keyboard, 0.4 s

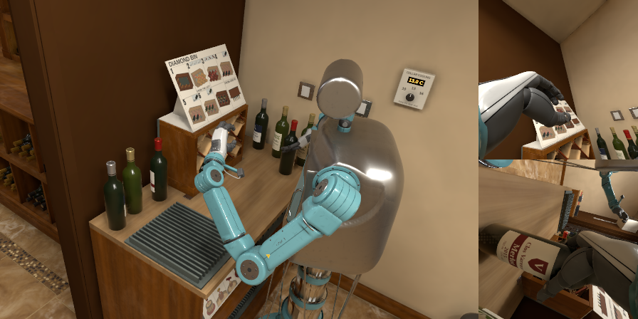R 335 898 1634, -76 53 39, -46 0 -89, 96, tips 15 -9 124, 21 102 125, 4 102 125. L 33 589 1110, 40 27 87, 28 87 -40, 29, tips 15 -25 125, 21 -69 126, 4 -69 125. Base. Camera 1053, 5 52 85, 100 -10 0

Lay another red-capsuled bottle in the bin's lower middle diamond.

R> x10 thumb 0 0 -1 index 0 -8 -1 middle 0 -10 0
